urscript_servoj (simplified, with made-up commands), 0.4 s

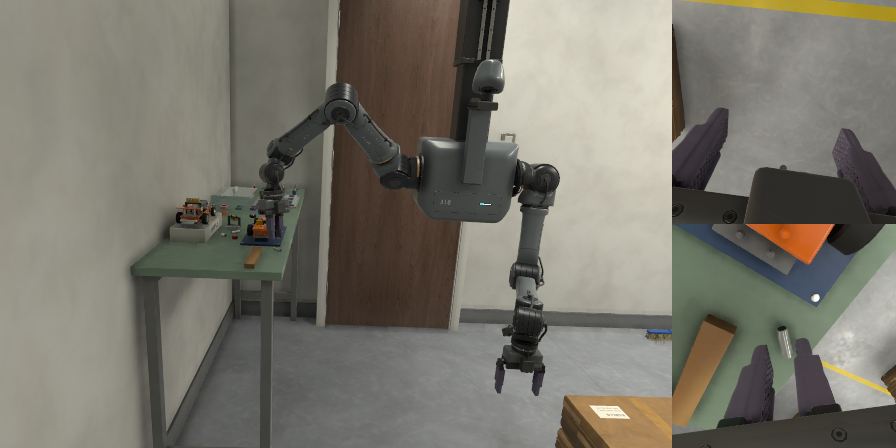R joints 140 29 91 114 54 29 75, 137 -640 905, 9 9 -99, -70 71 0, 22. L joints 6 -2 -18 88 -3 -94 21, 450 107 582, 0 0 -100, 0 -100 0, 94. Torso joints 286. Base. Camera 1591 -397 1325, -97 -3 -25, -4 100 5
right: servoj([2.4366, 0.5045, 1.5924, 1.9913, 0.9396, 0.5073, 1.3174])
right: rq_move(195)
left: servoj([0.1103, -0.0395, -0.3122, 1.5274, -0.0486, -1.6445, 0.3631])
left: rq_move(0)
set_torso([0.286])
set_base([0.000, 0.000, 0.0000])

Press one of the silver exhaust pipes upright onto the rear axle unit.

right: servoj([2.3915, 0.5496, 1.6631, 1.9946, 0.9047, 0.4336, 1.3086])
